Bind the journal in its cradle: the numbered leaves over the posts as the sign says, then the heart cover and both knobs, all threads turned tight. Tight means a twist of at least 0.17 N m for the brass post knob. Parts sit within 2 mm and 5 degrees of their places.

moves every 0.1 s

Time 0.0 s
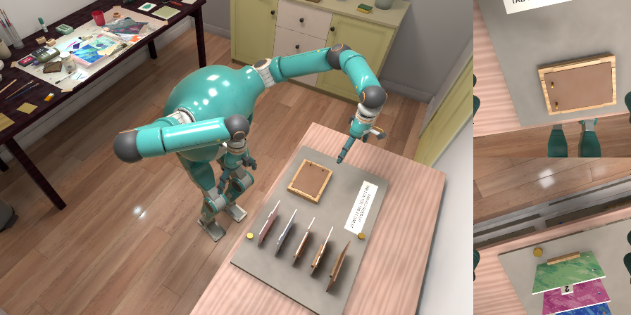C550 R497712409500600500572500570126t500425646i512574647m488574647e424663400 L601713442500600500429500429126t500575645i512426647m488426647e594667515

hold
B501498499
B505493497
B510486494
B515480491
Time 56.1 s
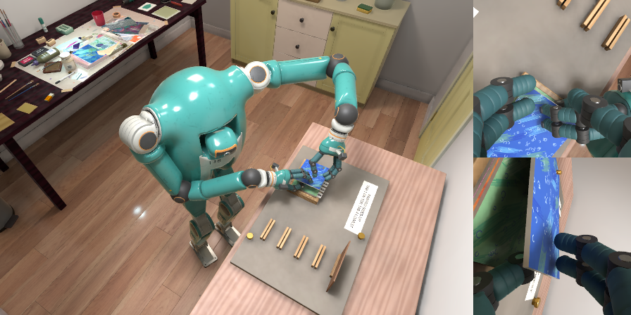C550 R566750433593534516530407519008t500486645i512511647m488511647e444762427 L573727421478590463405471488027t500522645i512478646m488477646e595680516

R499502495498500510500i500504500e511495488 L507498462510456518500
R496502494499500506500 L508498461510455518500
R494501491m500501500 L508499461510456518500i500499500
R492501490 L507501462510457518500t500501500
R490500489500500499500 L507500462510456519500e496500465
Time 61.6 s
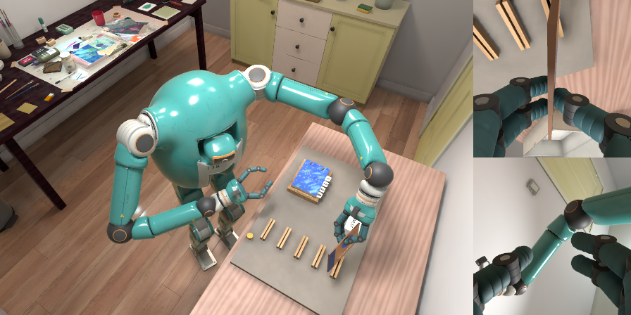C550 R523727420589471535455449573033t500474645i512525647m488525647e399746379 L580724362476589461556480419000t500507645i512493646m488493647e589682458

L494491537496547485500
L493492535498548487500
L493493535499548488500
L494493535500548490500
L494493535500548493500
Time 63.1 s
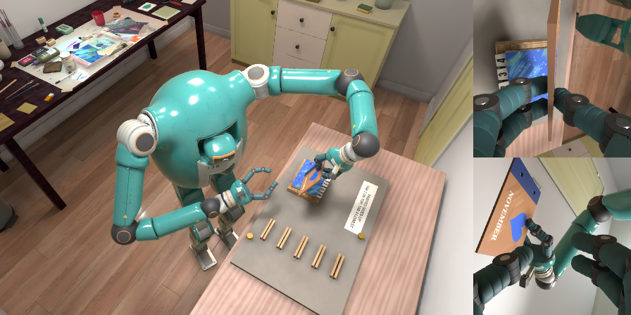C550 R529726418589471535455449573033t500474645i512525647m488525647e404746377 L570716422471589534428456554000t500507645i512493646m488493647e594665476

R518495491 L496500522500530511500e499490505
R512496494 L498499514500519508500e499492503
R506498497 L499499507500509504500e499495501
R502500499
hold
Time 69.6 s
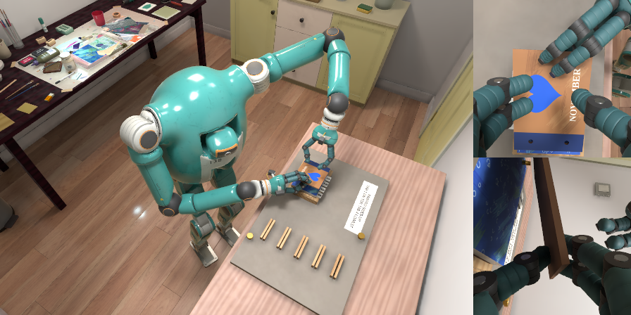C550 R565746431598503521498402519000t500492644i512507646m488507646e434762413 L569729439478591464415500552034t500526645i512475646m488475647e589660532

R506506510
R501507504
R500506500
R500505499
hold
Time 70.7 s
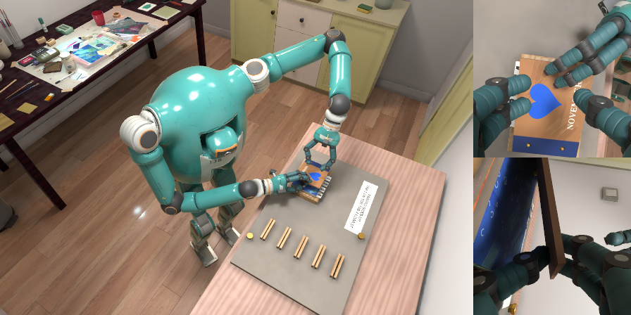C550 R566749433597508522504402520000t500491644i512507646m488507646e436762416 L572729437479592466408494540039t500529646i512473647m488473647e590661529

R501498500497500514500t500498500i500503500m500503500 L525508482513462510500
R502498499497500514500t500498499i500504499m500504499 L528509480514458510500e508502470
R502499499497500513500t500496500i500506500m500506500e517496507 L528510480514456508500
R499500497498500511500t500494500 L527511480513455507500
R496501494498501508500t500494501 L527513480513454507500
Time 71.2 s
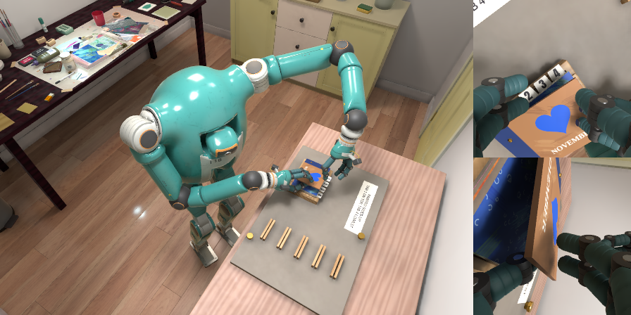C550 R566749432592533521527407525011t500485644i512513646m488513646e444761420 L587735427486596476411477460042t500530646i512471647m488471647e594663513

R495500491t500495501i500502500 L528512479512454506500
R493500491500500501500t500497501 L528513480511455504500
R491500490500499499500t500498501 L528514480510454503500e499503465
R489500490500500497500 L527514480509454502500
R484496494501500494500t500502500 L527515479509454500500
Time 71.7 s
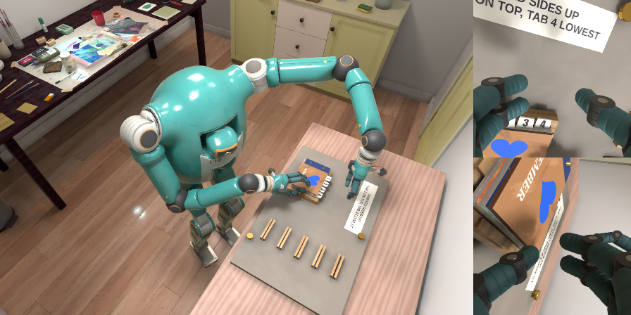C550 R562749427592534520529408526018t500480646i512515646m488515647e440761416 L603743416493599488479487403042t500530646i512471647m488471647e594666493

R478492499499499490500t500504500 L527517480509454500500
R471484502491496482500 L526516481507456499500
R465479504484494476500 L523514484506461498500
R464479504481494475500 L517511488504471498500
R467481503482495476500 L511507492503481498500
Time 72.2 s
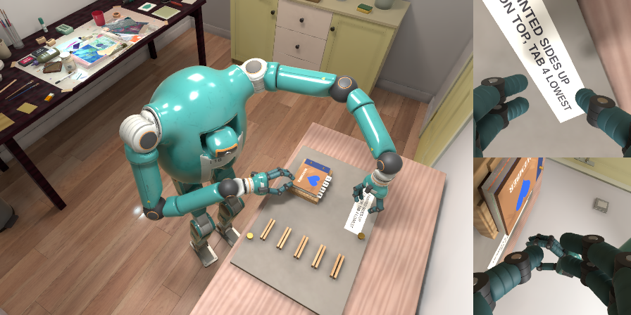C550 R545740427597506523495411544014t500484646i512515646m488515647e418761407 L616751406499600499551500414042t500530646i512471647m488471647e590673474

R477485503486496482500 L506504496501491499500
R486491502491497489500
R493496501495498494500 L500500501500500499500
hold
L500499500500500500500
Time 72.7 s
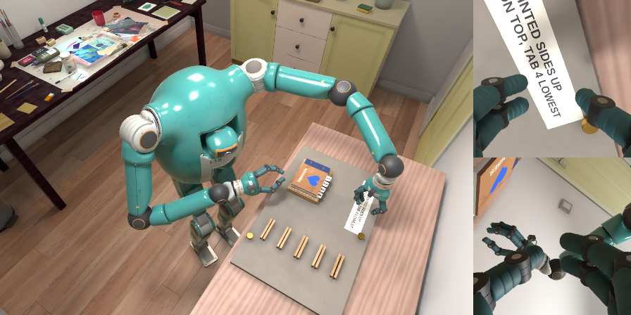C550 R538735428596490528475422557014t500484646i512515646m488515647e410756396 L618752406500600500558500418042t500530646i512471647m488471647e589674472

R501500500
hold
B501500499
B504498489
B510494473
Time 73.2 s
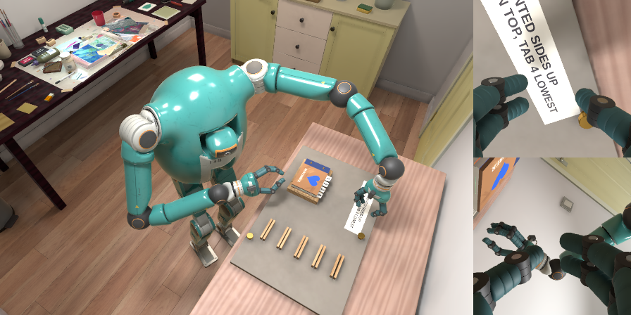C550 R537735426596491526477422558014t500484646i512515646m488515647e410756396 L616752401500600500556500417042t500530646i512471647m488471647e590674469

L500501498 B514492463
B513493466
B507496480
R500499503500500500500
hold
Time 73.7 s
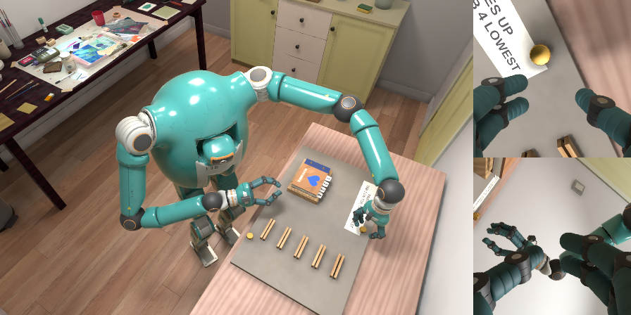C550 R534735414598491518482421559014t500484646i512515646m488515647e403756396 L611752383500600500549500413042t500530646i512471647m488471647e589674452

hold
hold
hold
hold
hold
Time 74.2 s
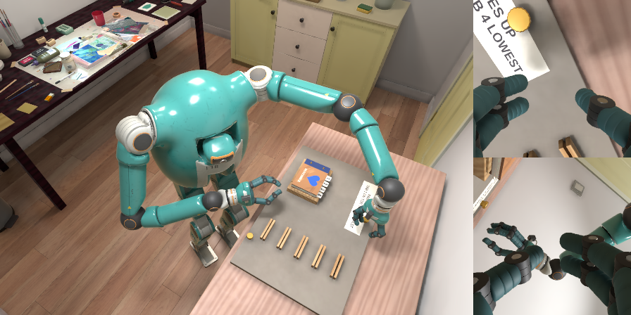C550 R534735415598491518482421559014t500484646i512515646m488515647e403757396 L611752384500600500549500413042t500530646i512471647m488471647e589674452

L505500509
L511500519
L516500529
L518500534
L515500528
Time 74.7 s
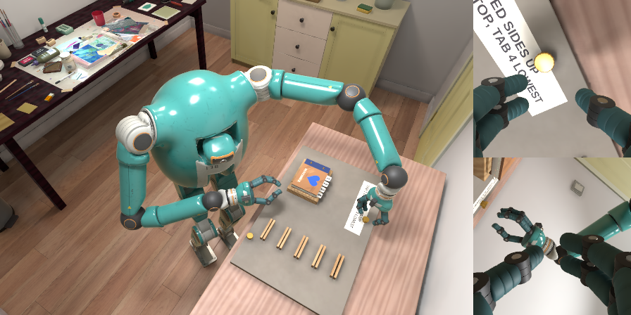C550 R534735415598491518482421559014t500484646i512515646m488515647e403756396 L618752397500600500549500413042t500530646i512471647m488471647e594672463

L510500518
L505500509
hold
hold
R504501501501500504500t500505500i500496500m500496500 L500507499t500495500i500504500m500505500
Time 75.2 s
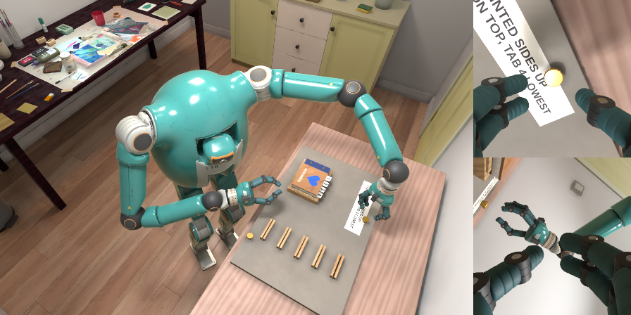C550 R534735415598492518482421559014t500484646i512515646m488515647e403756396 L619752400500600500549500413041t500530646i512471647m488471647e596672467

R509502502502500508500t500506500m500495500 L500515498t500494500i500505500
R515503502504500513500t500506499i500496500m500495500 L501522497t500494500i500505500m500505500
R520504503505500518500t500506500i500495500m500495500 L501524497t500494500i500505500m500506500
R523504503506500521500t500506500m500495500 L500521499t500494500i500505500m500505500
R524504503506500523500i500495500m500495500 L501514500500499499500t500494500i500505500m500506500
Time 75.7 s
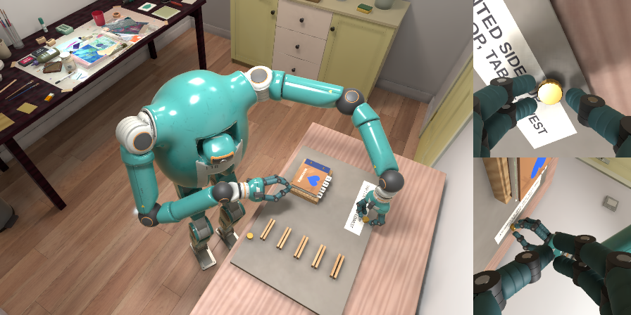C550 R544738416596520519508415551000t500493646i512508647m488507647e418760401 L620763399500600500549500413024t500520646i512478646m488480647e595678464

R524506504506500523500i500495500m500496500 L500506500t500494500i500505500m500506500
R525506504507500523500t500505498i500496499m500496499 L500502499500500500500t500494500i500505500m500506500
R525505503507500523500t500510495i500493497m500492496 L500500500t500499499i500505500m500501499
R525505503506500523500t500512494i500492496m500491496 Lt500500499i500505500m500500499
R525506504506499523500t500508496i500494497m500493497 L500500500t500494498i500502499m500504498
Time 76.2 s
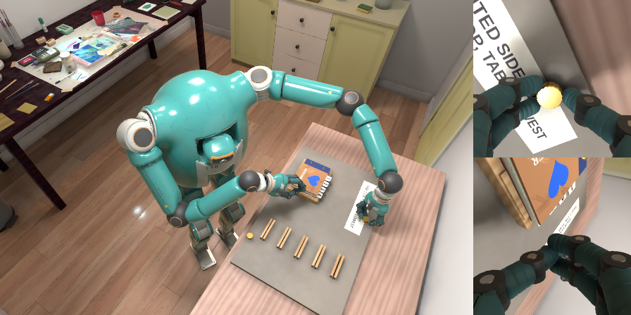C550 R557742418579557524545421541000t500497645i512504646m488504646e446752396 L620764399500600500549500413018t500518646i512484647m488482647e595679464

R525505504506499522500t500503499i500498499m500497499 L500498500t500486495i500506497m500510497
R522504503505500519500t500501500i500500501m500499500 L500488500t500483493i500508496m500513496
R518504503504500516500t500501500i500499500 L499475501500499500500t500485494i500510496
R513503502503500512500t500501500i500499500 L494461505500492500500m500513496
R508502501502500507500t500500499i500499499 L489455511500483500500
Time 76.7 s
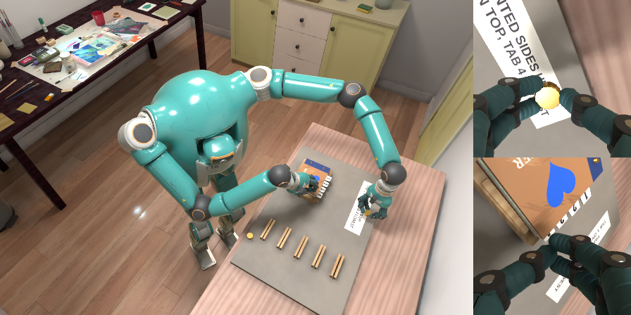C550 R567745420558576529567435536000t500496646i512505647m488505647e467738395 L618751401500600500557500418014t500514645i512484646m488483647e596673467

R503500500501500503500 L480464520500470500500t500485494m500514495e503469528
Rt500501499 L472478529500457500500t500483492i500512495m500516494
R500500501t500503499i500499500m500498499 L469487533500452501500t500481491i500514495m500518493
Ri500498500m500497499 L469491533500451501500
Rm500498499 L469494533500450500500
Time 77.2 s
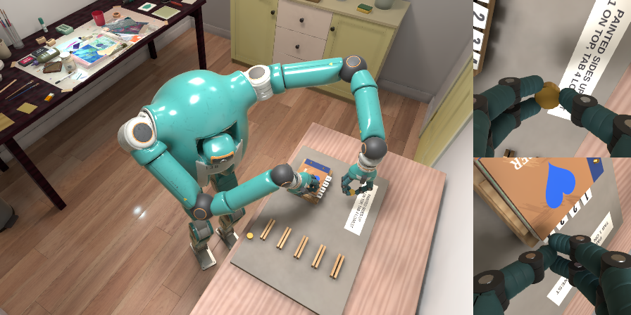C550 R567745420557577530568436536000t500496645i512505646m488504647e469736395 L602741417501600499599499486013t500514645i512484646m488483647e597660486

Rt500502499i500499499 L468496533500449500500
Rt500501499 L469500533501451501500e497490527
L471502531500453501500
Rt500502499 L477502523500464500500
Rt500503499i500498500m500498499 L485503516501475500500
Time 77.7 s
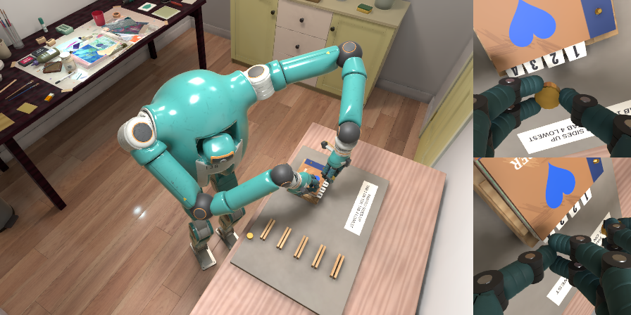C550 R567745420557577530568436536000t500495645i512505646m488504646e468736395 L587741433501600500579499562013t500514645i512485646m488483647e596656500

L493502508500487501500t500482492i500512495m500517494
L498501503500496501500t500487495i500509497m500513496
Rt500502499i500499499
hold
Lm500513495
hold
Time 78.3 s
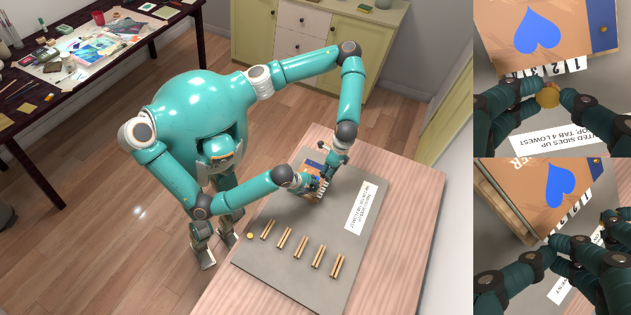C550 R567745420557577530568436536000t500496645i512505646m488504646e468736395 L586742434500600500574500567014t500515646i512484646m488483647e596656502

hold
hold
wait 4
B496502508
B489504524
B484506536
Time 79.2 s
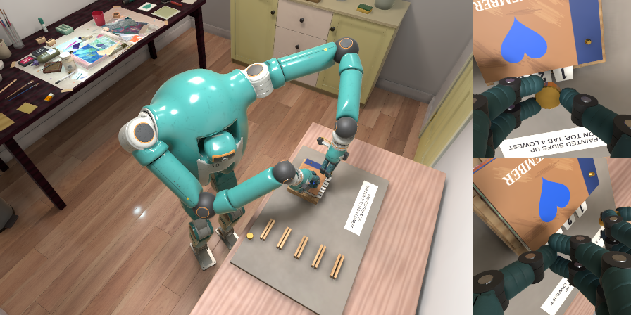C550 R569745427556576533566436538000t500496645i512505646m488504646e470736397 L587742442500600501571500571014t500515646i512484646m488483647e594656508

B483506538
B487505527
hold
hold
hold
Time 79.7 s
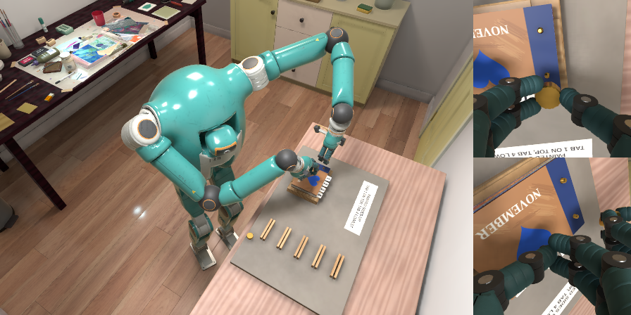C550 R570745439553577536564436543000t500496645i512505646m488504646e475736404 L587742455500600500566500575014t500515646i512484646m488483647e589656524

hold
hold
hold
L500500499
hold
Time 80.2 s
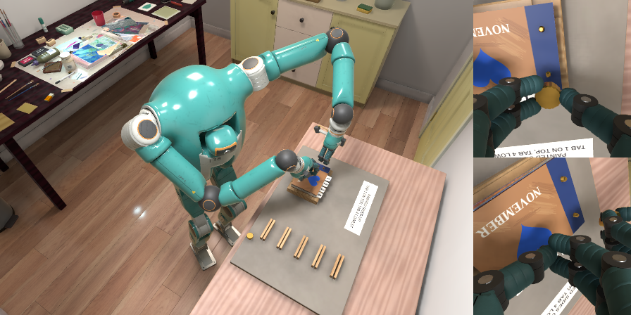C550 R570745439554577536564436543000t500496645i512505646m488504646e475736403 L587742455500600500566500575014t500515646i512484646m488483647e589656524

hold
hold
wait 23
R500507499 L500508500500490500500
R499514499 L499516500500479500500
R499518498 L499520499500477500500
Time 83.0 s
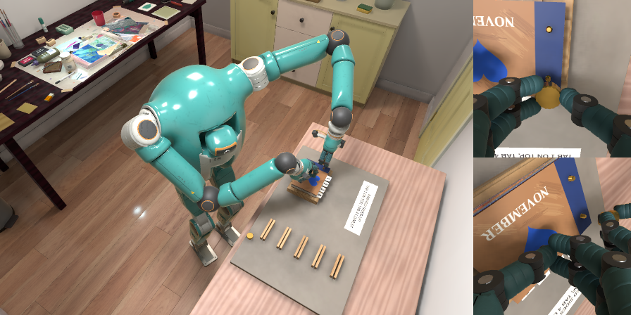C550 R570749439554577536564436543000t500496645i512505646m488504646e473737404 L587746455500600500550500587014t500515646i512484646m488483647e590657522

R500518498 L499520499500480500500
R500516499 L500516500500488500500
R499512499 L500510501500498500500
R499508499 L500505500499511500500
R500505500 L501502500500524500500
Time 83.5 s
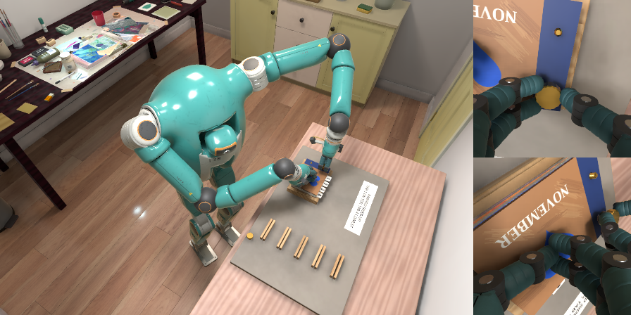C550 R570755438554576536563435543000t500497644i512506646m488505647e471740404 L586752455500600500547500588014t500515646i512485646m488483647e591659520

R500505500t500507497i500493498m500492497 L502501499500540500500t500484494i500510496m500514495e500499498
Rt500513493i500488495m500487494 L502501499500552500500t500483492i500512495m500516494
Rt500515491i500486493m500485492 L501501499500557500500t500481491i500513495m500517493
Rt500511494i500489495m500488494 L501501498501558500500
Rt500508495i500491495m500490495 L500501498501557500500e500498496
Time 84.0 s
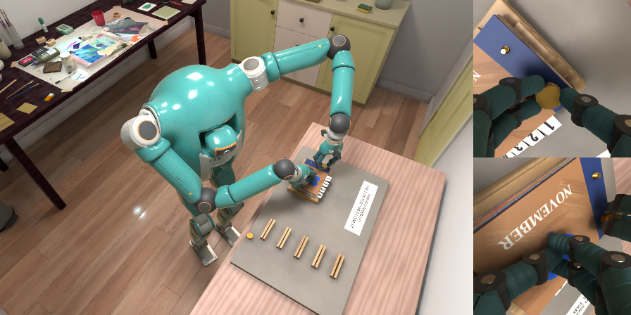C550 R570755438554576536563435543000t500500643i512504646m488503646e470740404 L587752454500600500600500509013t500515646i512485646m488484646e591660520

Rt500505497i500493497m500493497 L500501498500557500500
Rt500507497i500492497m500491496 L499502498500558500500
Rt500508496i500492496 L499501498500557500500
Rt500509496i500491496m500490496 L498501498501556500500
R501502500 L498501499501557500500e501500498
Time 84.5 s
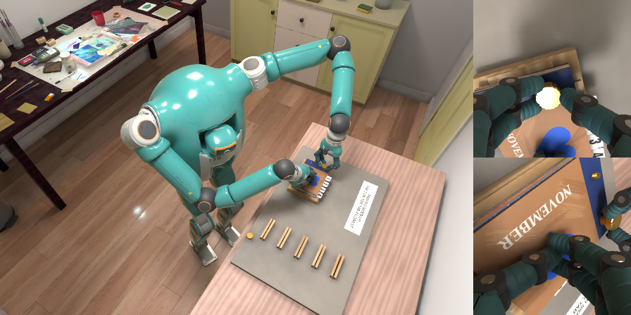C550 R570755438554576536563435543000t500500643i512504646m488503646e470740404 L587752453501600500555500417013t500515646i512485646m488484646e592660519

Rm500490495 L498501499500558500500
Rt500505497i500494497m500493496 L497501499500558501500
Rt500506497m500492496 L497501500500558500500e499498499
Rt500503499i500495498m500494498 L497501501500557500500
Rt500506497i500492497m500492496 L497501501501557500500
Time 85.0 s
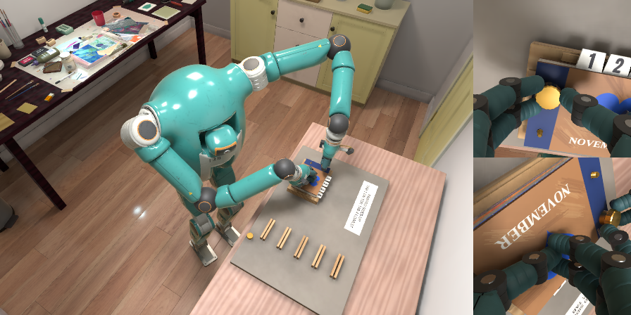C550 R570755438554576536563435543000t500500643i512505646m488504647e470740404 L586752453500600499451499413013t500515645i512485646m488484646e591660519

Rt500506497i500493497m500492496 L498501501501558500500
Rt500505497m500492496 L498501502501557500500
Rt500506497i500492496m500491496 L499501502500556501500e500500502
Rt500507496i500491496 L499501503500557501500
Rt500503499i500495498m500494498 L500501503501557500500
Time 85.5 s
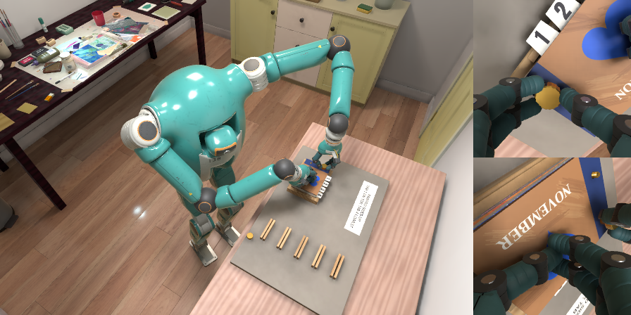C550 R570755438554576536563435543000t500500643i512504646m488504646e471740404 L585752454500600499400500502013t500514645i512485646m488484646e592661520

Rt500507496i500492496m500491496 L500501503501556500500e500500501
Rt500502499i500495498m500494498 L501501503501557500500
Ri500496498m500495497 L501501503500557500500e499499501
Rt500497501i500499500m500499499 L502501502500557500500
Rt500496501i500501500 L502501502501557500500
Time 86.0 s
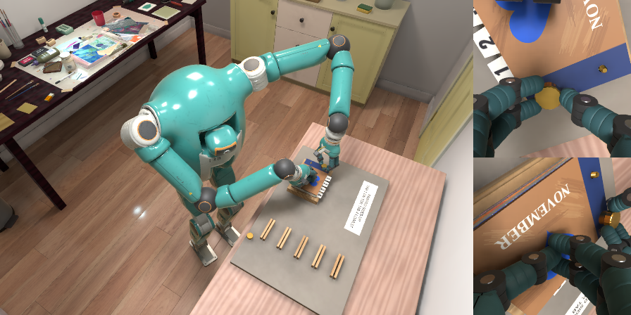C550 R570755438554576536563435543000t500499643i512505646m488505646e471740404 L586752455500600500455500589013t500514645i512485646m488484646e591661521

Rt500497501i500500499 L502501501501553500500
Rt500503498i500494497m500494497 L502501501500533500500
Rt500509494i500489495m500489495 L502501501500511500500
Rt500512492i500487494m500487493
Rt500506497i500493497m500492497 L501501500
Rt500502500i500497499m500496499 Lt500486494i500510497m500513496
Rt500500501i500499500m500498500 L501500500t500495498i500503499m500504499
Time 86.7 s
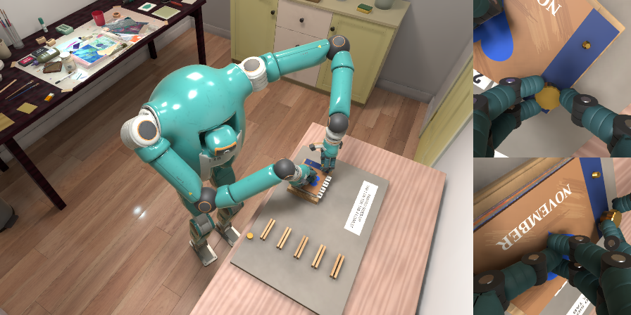C550 R570756438554576536563435543000t500500642i512504646m488504646e470740404 L586752455500600500494500600013t500515645i512485646m488484646e592661521

R500502500t500499501m500497499 L501499499500498500500t500501500i500499500m500499500
R500503500t500501500i500497499m500495498 L501500499500497500500t500502500i500498500m500498500
Ri500495498 L501500499500496500500t500503500i500497500m500497500
Rt500502499m500494497 L501500500500494500500t500503500i500496500m500496500
Rt500503499i500493497m500492497 L500500500500489500500m500498500e499495498
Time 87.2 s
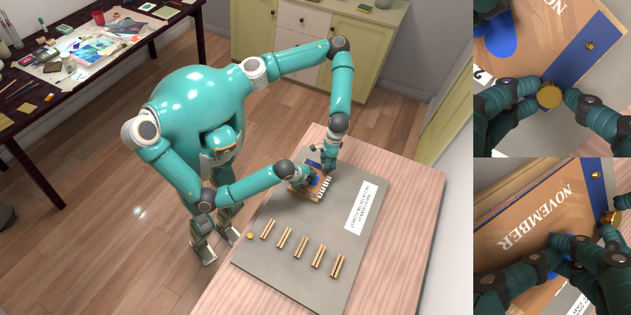C550 R570756438554576536563435543000t500500642i512505646m488504647e470740404 L586752454500600500488500599021t500519646i512481646m488480647e592661521

Rt500504499 L499500500500471500500t500503500i500499500
R500503500t500502500i500496498m500495498 L499500499500452500500
Rt500501501i500497499m500496498 L499501499500444500500
L500500499499442500500i500500501
R501503500t500498501i500497499m500496498 L500500500499443500500e500499501
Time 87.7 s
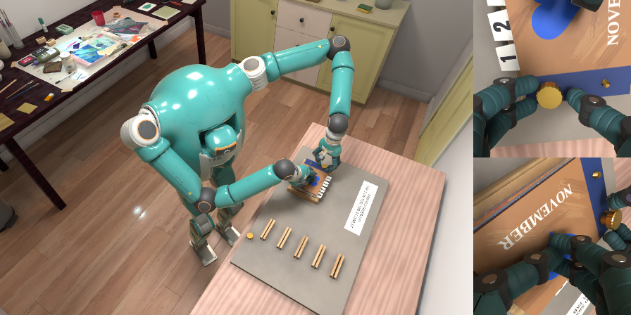C550 R569756438554576536563435543000t500501643i512506647m488505647e470740404 L586752454500600500418500557025t500522646i512480646m488479647e592661520

Rt500497501i500497499m500497499 L500500499500442500500
Rm500496499 L500500499500441500500
Rt500500501i500496498m500495498 L501499499499442500500e499497499
Rt500499501 L501501499500442500500i500499500
L501500498500442500500
